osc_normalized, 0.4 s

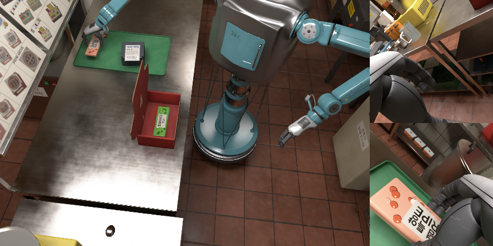R 403 -721 911, 0 0 -100, 52 -85 0, 55, tips 15 11 124, 21 82 125, 4 82 125. L 355 392 992, 13 -5 -99, -93 34 -14, 60, tips 15 -9 125, 21 -84 125, 4 -85 125. Base. Camera 1171 391 2115, -46 -29 -84, -59 80 4

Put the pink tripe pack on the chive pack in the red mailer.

[-0.010, 0.181, 0.349, 0.000, 0.000, 0.000, 0.15, 0.000, 0.000, 0.000, 0.000, 0.000, 0.000, 0.000, 0.000, 0.000, 0.000, 0.000, 0.000, 0.000, 0.000, 0.000, -0.26, 0.000, 0.000, 0.000, 0.000, 0.000, 0.000, 0.000, 0.000, 0.000, 0.000, 0.000, 0.000]
